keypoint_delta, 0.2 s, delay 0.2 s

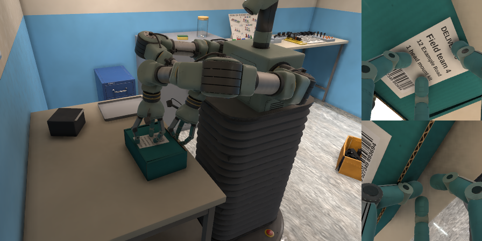R -2 557 816, -37 91 -20, 80 42 44, 16, tips 0 -7 141, 17 10 146, -18 10 146. L -96 512 767, -6 100 -2, -88 -6 -47, 45, tips 0 48 151, 19 -11 147, -19 -11 146. Base. Camera 602, 1 50 87, 100 -3 0

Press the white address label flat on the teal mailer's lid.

R497502498476488489526513515t500453510i500500500m500500500 L494506497538505519489497493t500446478i500500499m500500500 B500500500
